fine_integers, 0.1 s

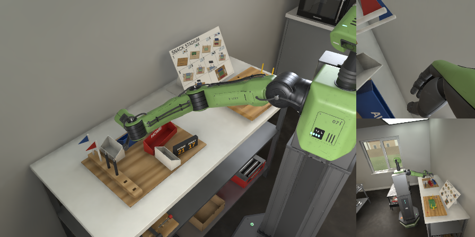R 270 -731 1014, -61 -26 -75, 3 -95 30, 17, tips 15 31 125, 21 63 126, 4 63 125, -12 63 122. Base. Camera 967 47 1917, -61 -45 -65, -59 81 0
27024,-73093,101398,26818,-1091,-9286,1691,1535,3091,12462,2096,6294,12571,429,6269,12546,-1239,6338,12153,0,0,0

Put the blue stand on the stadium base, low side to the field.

24905,-73614,99429,27611,-1363,-10686,1693,1533,3070,12464,2096,6336,12572,427,6264,12548,-1241,6333,12156,-2,0,2
